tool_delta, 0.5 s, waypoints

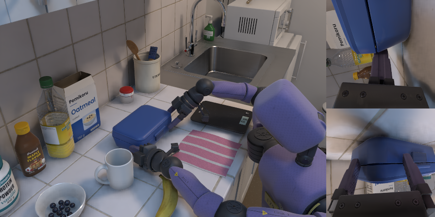R 23 602 906, -69 72 -8, 15 3 -99, 68. L -97 608 740, -68 20 71, -4 95 -31, 0. Camera 647, 0 52 85, 100 0 0

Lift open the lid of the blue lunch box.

R497509508498499499500 L513498502499501500501
